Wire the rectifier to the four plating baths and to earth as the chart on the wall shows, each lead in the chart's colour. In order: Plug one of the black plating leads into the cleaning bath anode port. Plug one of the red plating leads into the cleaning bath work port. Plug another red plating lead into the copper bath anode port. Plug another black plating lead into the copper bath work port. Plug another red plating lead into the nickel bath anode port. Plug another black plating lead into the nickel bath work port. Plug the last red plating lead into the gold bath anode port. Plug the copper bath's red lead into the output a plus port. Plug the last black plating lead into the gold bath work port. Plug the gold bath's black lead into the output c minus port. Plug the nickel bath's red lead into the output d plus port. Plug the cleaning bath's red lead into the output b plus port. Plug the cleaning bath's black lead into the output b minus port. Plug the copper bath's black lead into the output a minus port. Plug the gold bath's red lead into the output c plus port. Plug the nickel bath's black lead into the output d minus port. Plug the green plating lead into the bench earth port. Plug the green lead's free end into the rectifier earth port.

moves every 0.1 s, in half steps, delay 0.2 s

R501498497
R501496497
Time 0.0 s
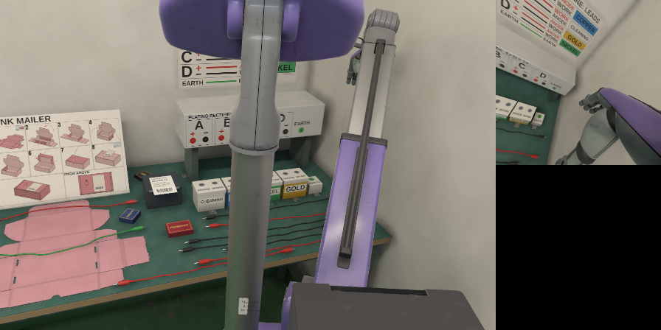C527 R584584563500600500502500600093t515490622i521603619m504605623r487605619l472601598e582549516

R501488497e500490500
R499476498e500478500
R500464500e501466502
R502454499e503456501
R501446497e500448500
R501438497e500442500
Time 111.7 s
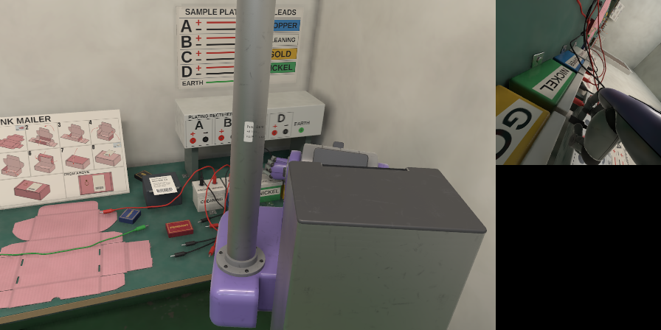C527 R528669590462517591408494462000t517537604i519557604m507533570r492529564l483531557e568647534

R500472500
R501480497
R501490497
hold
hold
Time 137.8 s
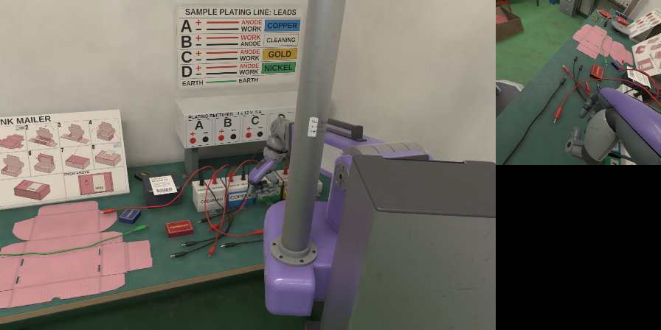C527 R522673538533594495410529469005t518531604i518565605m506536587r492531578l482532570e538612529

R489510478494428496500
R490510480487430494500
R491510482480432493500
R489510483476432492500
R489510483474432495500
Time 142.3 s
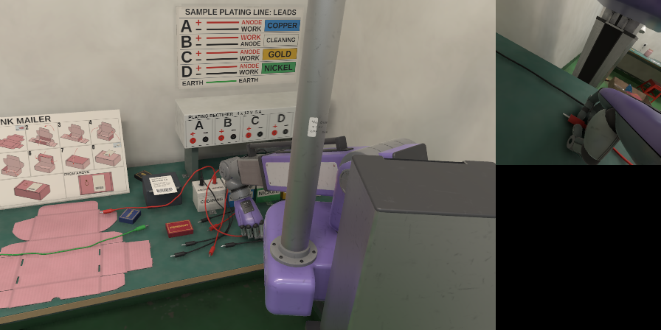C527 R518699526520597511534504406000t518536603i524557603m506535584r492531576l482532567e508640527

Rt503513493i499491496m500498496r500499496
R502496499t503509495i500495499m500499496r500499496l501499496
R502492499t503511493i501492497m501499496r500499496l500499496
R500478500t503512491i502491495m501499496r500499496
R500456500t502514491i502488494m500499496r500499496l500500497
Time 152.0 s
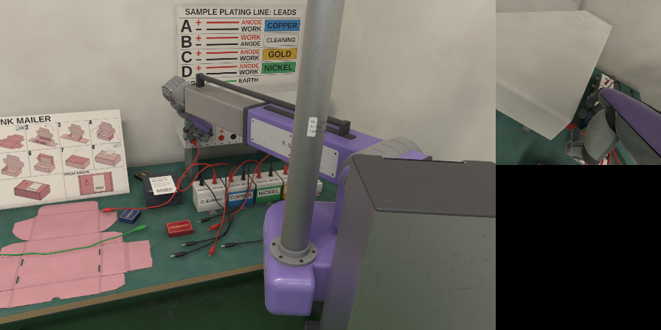C527 R463647588477596514594518530006t517530604i518566605m506535584r491531574l481532567e468593549

R614498462501526502500r500500502
R624508460501530502500
R630514460501534502500r500500501l500500501
R632518459498534501500
R631522462498536501500l500500501
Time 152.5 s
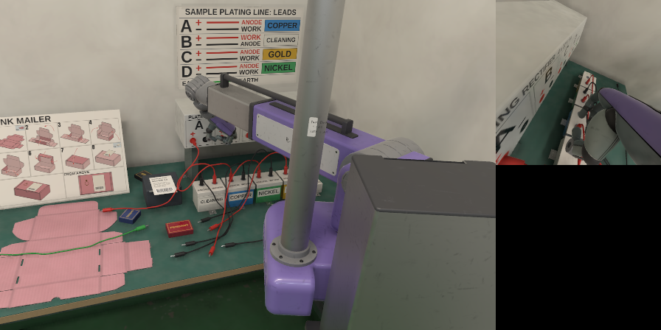C527 R488646579478596519597520512005t517531604i518565605m506536586r491531577l482533569e491592541

R632526459497536499500
R631526462499538498500l500500501
R629528463499538496500
R629530463497540497500
R627534461496540495500
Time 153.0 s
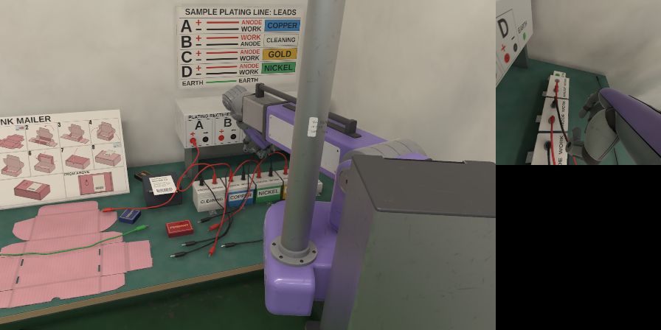C527 R520652569484596524596521482005t517531604i518565605m506536586r491532578l482532570e516597537

R628536461494542496500
R625538464494542496500
R625540464493544494500
R625542464493544494500
R625544464493546494500
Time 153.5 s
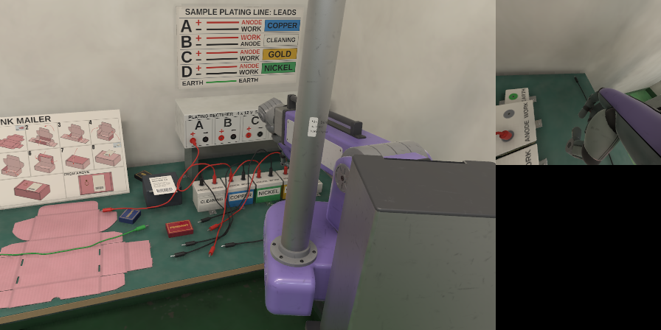C527 R551660560494597525585518450005t517531604i518565605m506536586r491532578l481532570e539605536

R624546467493546494500
R624548467491546493500
R622550467491546493500
R618554467491546493500
R602558471492540495500
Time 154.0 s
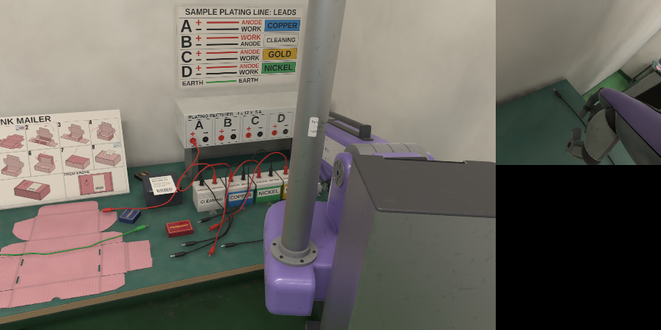C527 R582672552507598518561511421005t517531604i518565605m506536586r491532578l481532570e563615539

R586560477493534494500
R561558485494524496500
R537554490497514497500
R517540495499506498500
R506526498
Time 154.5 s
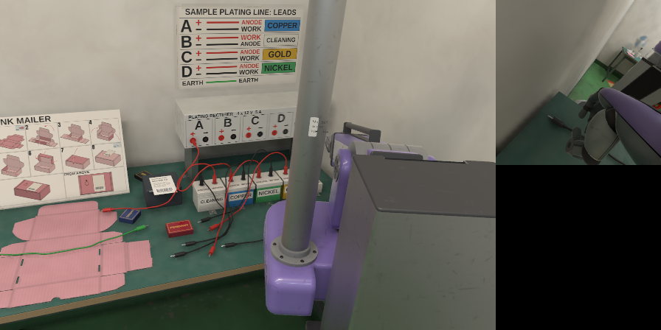C527 R602686546514598510536504407005t517531604i518565605m506536586r491532578l481532570e580628542

R502512499
hold
R502500499
hold
hold
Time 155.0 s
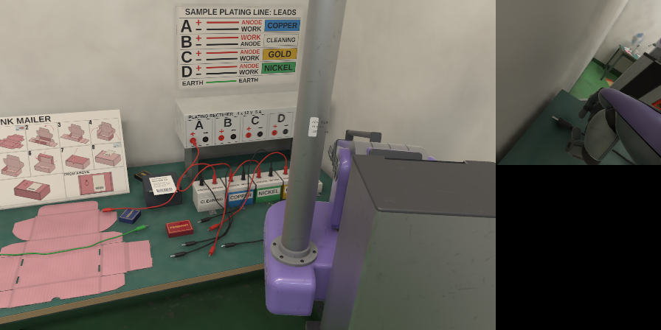C527 R604691546515598510535504406005t517531604i518565605m506536586r491532578l481532570e581631542

R506508500
R511516502500498500500
R518526502
R519528504500496500500
R513528501
R506524500
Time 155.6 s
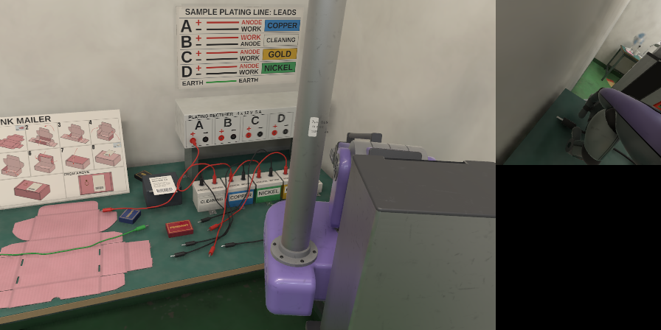C527 R607695546515598510536504407005t517531604i518565605m506536586r491532578l481532570e583635543

R502516499
R500510500
hold
hold
R500502500
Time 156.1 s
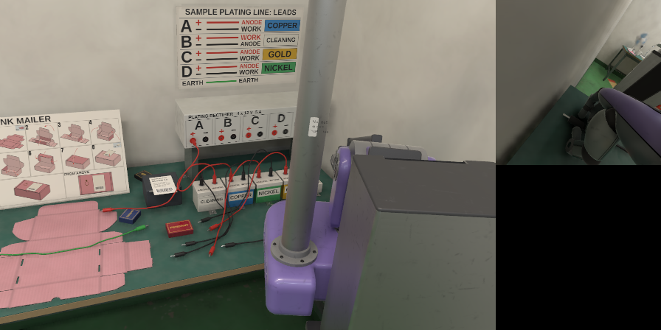C527 R607699546515598510537503407005t517531604i518565605m506536586r491532578l481532570e583639543

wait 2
Rt500503500i500497500
Rt500505500i500496500
R500500500i500496500
Ri501496500
Ri501495499
Rt500498499i500499499
Rt501505496i501494496m500499498r500499498l501500499
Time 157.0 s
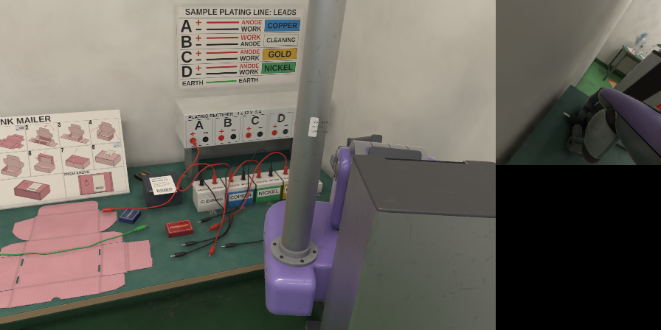C527 R607699546515598510537504407000t517535604i519561605m506536586r491532578l481532570e583639543

Rt502513492i503488492m500498496r500499496l502499496
Rt503518489i504484489m500498496
Rt502516490m500498496r500499496l502499496
Rt502519489i504483489m500498496r500499496l501499496
Rm500499496r500499496l501499496
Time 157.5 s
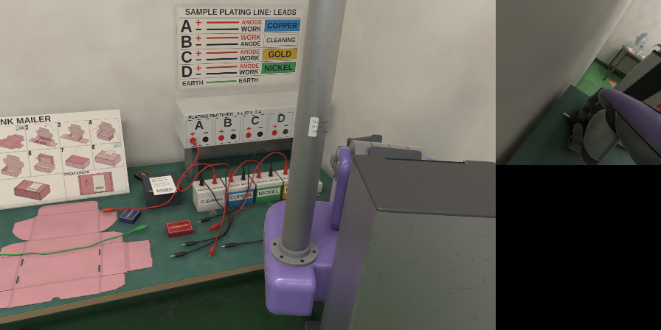C527 R607699546515598510537504407000t518536603i519557603m506534583r492531575l483531566e583639543

R502496499m500499496r500499496l501499496
R502492499i504483488m500499496r500499496l501500496
R499478498t502519487m500499496r500499496
R497458497m500499496r500499496l500500498
R486440492501500504500m500499496r500499496l500500498
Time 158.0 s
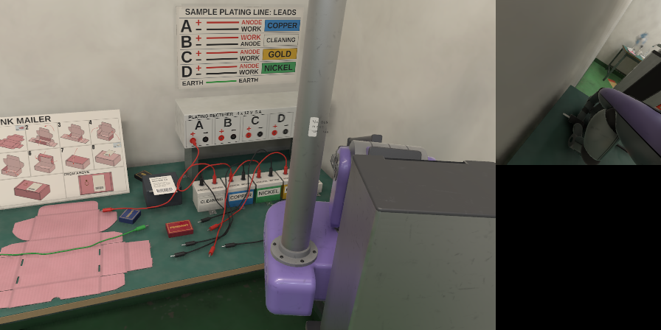C527 R607698546515598510537504407000t518537604i519557604m507533577r492529570l484530560e583637543

R472428487505498509500
R450424487513500516500m500500497r500500496l500501499
R428428492518502525500
R417440502525508536500
R413450519528512545500
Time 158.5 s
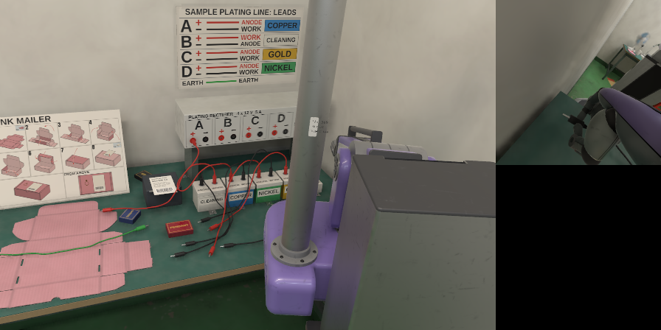C527 R600683545508599515536511408000t517537604i519557604m507532572r492528565l483531557e579621537

R418458536531520552500
R425462551533526558500
R436466557532530560500
R445468556529532564500
R450468554527534563500t504519485i504484488m500501499r500501498
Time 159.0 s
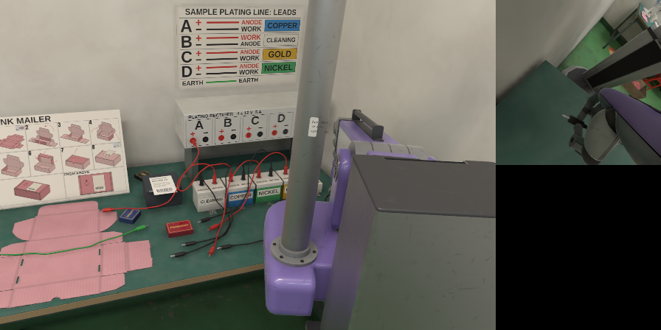C527 R578671553475588540512544411000t517537604i519557603m507532571r492528565l483531556e583609532

R454470552522536562500
R456472553520538563500
R459474559518538564500
R463476566517538564500
R467476575515538565500
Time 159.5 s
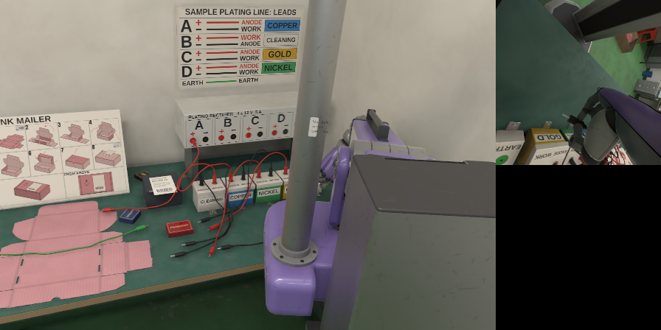C527 R565663567453559565461553424000t517537604i519557603m507533570r492529564l483531556e592612531

R469480581512538564500
R470480587509538563500
R473484586506534560500
R479486577504530554500
R483490562504524543500
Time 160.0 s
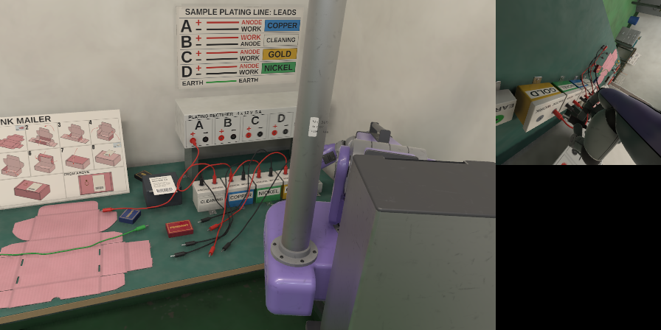C527 R556656587454528585419526448000t517537604i519557603m507533570r492529564l483531556e595625537

R488492546503518531500i503484489
R495496526503512518500
hold
R501500502
R500498500501500502500
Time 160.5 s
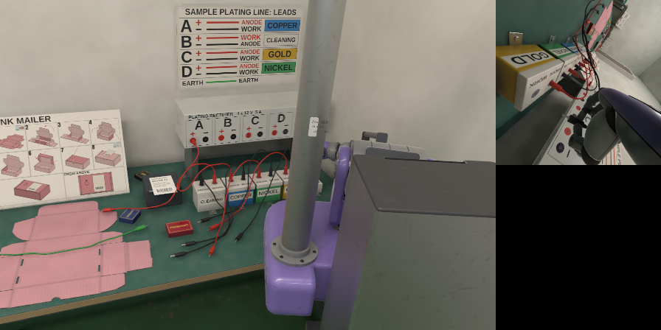C527 R553654599462515591408503462000t517537604i520557603m507533570r492529564l483531556e593633541

hold
R502500499
hold
hold
hold
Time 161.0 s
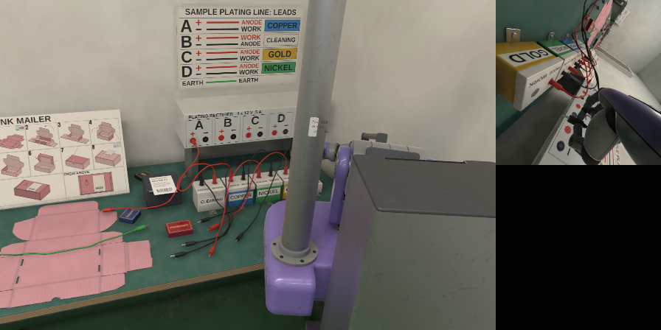C527 R553654599462514592408502462000t517537604i520557603m507533570r492529564l483531556e593633541

hold
Rt504519484i503485490
hold
hold
hold
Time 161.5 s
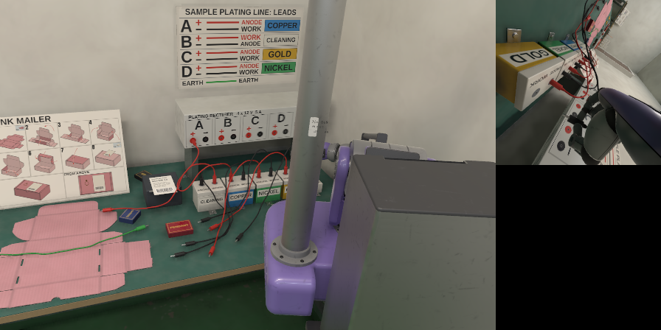C527 R553654599462514592408502462000t519537604i519557603m507533570r492529564l483531556e593633541

R500500500t501520486i504481486
R499512498497500503500
R499528498494500507500
R499548498491500510500
R499560498491500510500
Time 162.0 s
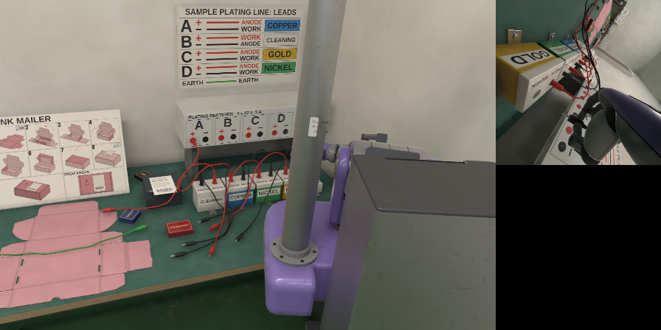C527 R553657599462515591408499462000t517537605i520557604m507533570r492529564l483531556e593635542

R499552498492500507500
R501540497
R501526497
R501520497
R500512500
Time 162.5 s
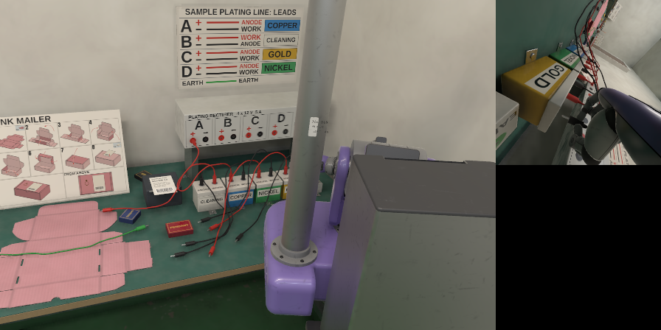C527 R553668599461517591408493462000t517537605i520556603m507533570r492529564l483531556e593646543

R500508500
R502506499
hold
hold
hold
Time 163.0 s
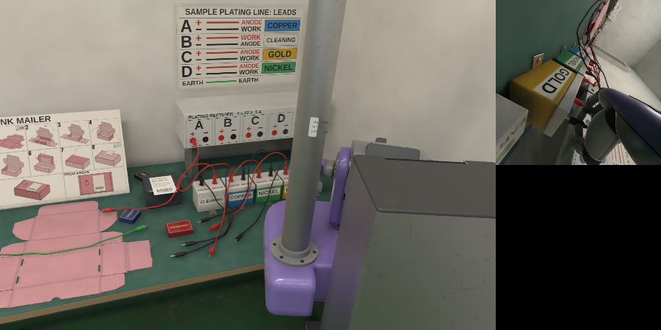C527 R553670598461518591408493462000t515537605i520556603m507533570r492529564l483531556e593648543

R501494502
R501486502
R501478502
R502476499
R501482497
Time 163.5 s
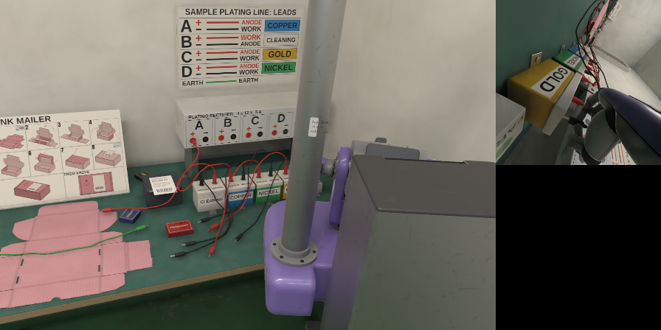C527 R553668599461518591408493462000t516537605i520556603m507533570r492529564l483531556e593646543

hold
hold
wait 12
R502504499497500503500
R503508497495500504500
R503514497493500505500
